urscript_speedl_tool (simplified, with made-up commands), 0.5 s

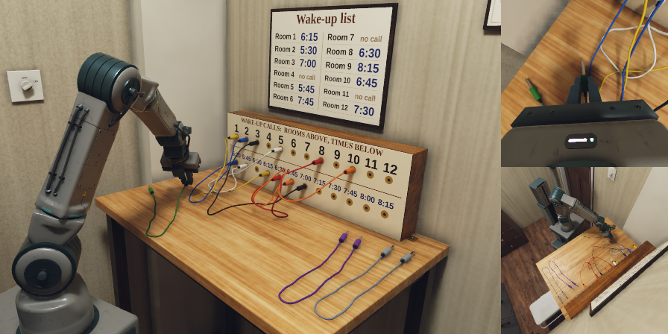R -198 447 1235, 9 82 57, 99 0 -16, 13. Camera 497, 0 31 95, 100 -2 0

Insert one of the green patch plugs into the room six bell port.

speedl(in_tool([0.028, 0.150, -0.188, -0.26, 0.00, 0.37]), a=5)
rq_move(255)
